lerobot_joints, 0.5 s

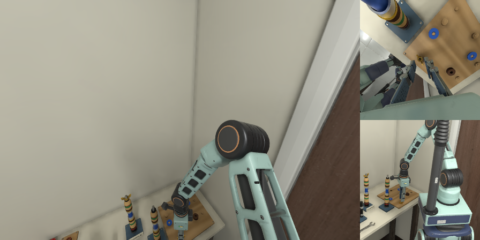R joints -12 43 28 124 -52 24 -19, 346 227 54, 1 0 -100, 99 17 1, 29. Torso joints 395. Base. Camera 10 156 801, 90 21 -38, 22 -97 0
{"j1.pos": -11.5, "j2.pos": 43.0, "j3.pos": 27.7, "j4.pos": 124.2, "j5.pos": -51.5, "j6.pos": 24.3, "j7.pos": -18.6, "grip.pos": 21, "t1.pos": 394.5, "forward.pos": 0.0, "left.pos": 0.0, "turn_left.pos": 0.0}

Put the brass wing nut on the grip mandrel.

{"j1.pos": -11.9, "j2.pos": 44.6, "j3.pos": 27.3, "j4.pos": 123.9, "j5.pos": -54.4, "j6.pos": 23.7, "j7.pos": -21.8, "grip.pos": 21, "t1.pos": 394.5, "forward.pos": -0.1, "left.pos": -0.1, "turn_left.pos": 0.0}
